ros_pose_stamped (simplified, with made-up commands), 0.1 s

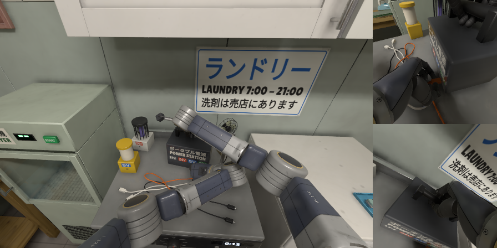R 699 -64 995, 15 -3 -99, 94 -31 15, 0, tips 17 52 120, 26 54 125, 5 44 122, -13 49 121, -28 60 109. L 594 -109 870, 52 -14 -84, -27 -96 0, 2, tips 17 -34 107, 19 -56 109, 7 -46 63, -10 -43 55, -22 -42 51. Base. Camera 122 -8 1462, 82 -6 -57, -8 -100 0
right_pose: {position: {x: 0.6990, y: -0.0643, z: 0.9945}, orientation: {x: 0.808, y: 0.584, z: 0.053, w: 0.055}}
right_gripper: {position: 0.0000}
right_thumb: {thumb_x: 0.0166, thumb_y: 0.0517, thumb_z: 0.1197}
right_index: {index_x: 0.0258, index_y: 0.0542, index_z: 0.1249}
right_middle: {middle_x: 0.0048, middle_y: 0.0439, middle_z: 0.1221}
right_ring: {ring_x: -0.0128, ring_y: 0.0487, ring_z: 0.1214}
right_little: {little_x: -0.0279, little_y: 0.0601, little_z: 0.1093}
left_pose: {position: {x: 0.5939, y: -0.1088, z: 0.8704}, orientation: {x: 0.951, y: -0.129, z: 0.277, w: 0.038}}
left_gripper: {position: 0.0023}
left_thumb: {thumb_x: 0.0167, thumb_y: -0.0337, thumb_z: 0.1066}
left_index: {index_x: 0.0186, index_y: -0.0564, index_z: 0.1086}
left_middle: {middle_x: 0.0065, middle_y: -0.0457, middle_z: 0.0628}
left_ring: {ring_x: -0.0098, ring_y: -0.0431, ring_z: 0.0555}
left_little: {little_x: -0.0221, little_y: -0.0419, little_z: 0.0507}
base: {forward: 0.0000, left: 0.0000, turn_left: 0.000}

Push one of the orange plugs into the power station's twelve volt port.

right_pose: {position: {x: 0.6910, y: -0.0640, z: 0.9796}, orientation: {x: 0.813, y: 0.579, z: 0.036, w: 0.052}}
right_thumb: {thumb_x: 0.0193, thumb_y: 0.0710, thumb_z: 0.1087}
right_index: {index_x: 0.0203, index_y: 0.0384, index_z: 0.1185}
right_middle: {middle_x: 0.0049, middle_y: 0.0415, middle_z: 0.1210}
right_ring: {ring_x: -0.0118, ring_y: 0.0438, ring_z: 0.1193}
right_little: {little_x: -0.0268, little_y: 0.0561, little_z: 0.1083}
left_pose: {position: {x: 0.5977, y: -0.1081, z: 0.8705}, orientation: {x: 0.952, y: -0.121, z: 0.277, w: 0.040}}
left_gripper: {position: 0.0000}
left_thumb: {thumb_x: 0.0214, thumb_y: -0.0527, thumb_z: 0.0957}
left_index: {index_x: 0.0221, index_y: -0.0398, index_z: 0.0961}
left_ring: {ring_x: -0.0099, ring_y: -0.0433, ring_z: 0.0554}
left_little: {little_x: -0.0216, little_y: -0.0415, little_z: 0.0509}
